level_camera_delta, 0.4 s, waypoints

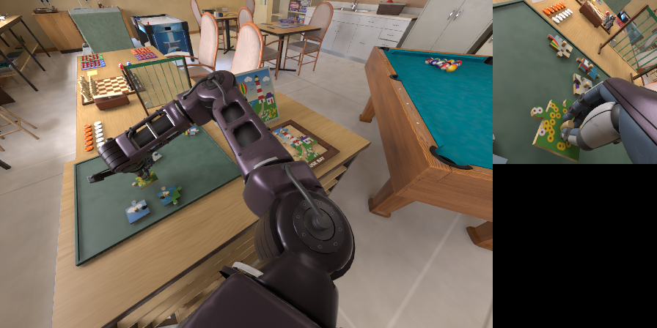R -342 440 343, 0 100 0, -48 0 88, 5, tips 13 30 105, 20 48 106, 5 45 105, -8 35 51, -18 34 47. Base. Head -60 48. Camera 509, 0 74 67, 100 0 0

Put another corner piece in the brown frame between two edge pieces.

R639495541500502499496t500506498i499496499m500497499r500500500l501500501 B500500500
